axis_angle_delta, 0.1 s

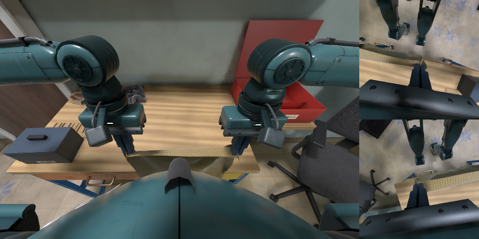R 263 -146 993, -16 -1 -99, -2 100 -1, 2. L 265 131 997, -16 0 -99, -1 100 0, 2. Base. Head 0 49. Camera 107 0 1288, 66 0 -75, 0 -100 0

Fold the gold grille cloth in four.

right position: 2.8 -0.1 -1.5; rotation: 0.00 -1.00 0.00 3.5; gripper: 0.2
left position: 2.8 0.1 -1.5; rotation: 0.00 -1.00 0.00 3.5; gripper: 0.0
base: 0.0 0.0 0.0
